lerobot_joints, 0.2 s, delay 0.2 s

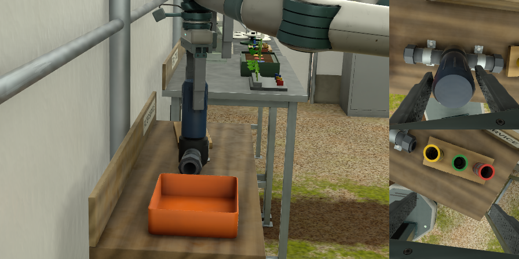R joints 122 66 -102 115 -71 100 -131, 488 -391 1063, 0 0 -100, 0 -100 0, 128. L joints 96 -4 -83 69 93 -98 -110, 620 -137 984, 0 0 -100, -6 -100 0, 73. Torso joints 636. Camera 1003 1252 1297, -26 -93 -26, -97 26 3
{"right_j1.pos": 122.0, "right_j2.pos": 66.1, "right_j3.pos": -101.9, "right_j4.pos": 115.1, "right_j5.pos": -71.0, "right_j6.pos": 100.4, "right_j7.pos": -130.7, "right_grip.pos": 100, "left_j1.pos": 95.5, "left_j2.pos": -4.3, "left_j3.pos": -83.0, "left_j4.pos": 69.1, "left_j5.pos": 92.8, "left_j6.pos": -98.2, "left_j7.pos": -109.6, "left_grip.pos": 57, "t1.pos": 636.4}

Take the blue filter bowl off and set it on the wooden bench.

{"right_j1.pos": 122.0, "right_j2.pos": 66.1, "right_j3.pos": -101.9, "right_j4.pos": 115.1, "right_j5.pos": -71.0, "right_j6.pos": 100.4, "right_j7.pos": -130.7, "right_grip.pos": 100, "left_j1.pos": 95.6, "left_j2.pos": -4.1, "left_j3.pos": -83.0, "left_j4.pos": 69.5, "left_j5.pos": 92.5, "left_j6.pos": -98.0, "left_j7.pos": -104.2, "left_grip.pos": 25, "t1.pos": 636.4}
